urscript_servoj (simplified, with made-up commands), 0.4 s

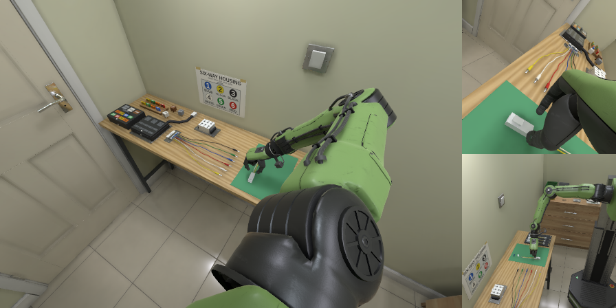R joints -54 84 81 16 75, 312 -545 851, 0 0 -100, 98 20 0, 17, tips 15 24 124, 15 69 125, 6 44 75, -10 40 66. Torso joints 776. Head -55 48. Camera 95 -65 1529, 38 -55 -74, -82 -57 0
servoj([-0.9478, 1.4660, 1.4124, 0.2822, 1.3086])
rq_move(209)
set_thumb([0.015, 0.024, 0.124])
set_index([0.015, 0.069, 0.125])
set_middle([0.006, 0.044, 0.075])
set_ring([-0.010, 0.040, 0.066])
set_torso([0.776])
set_head([-0.9606, 0.8386])

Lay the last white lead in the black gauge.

servoj([-0.9472, 1.4681, 1.4131, 0.2817, 1.3103])
rq_move(210)
set_ring([-0.010, 0.040, 0.065])
set_torso([0.745])
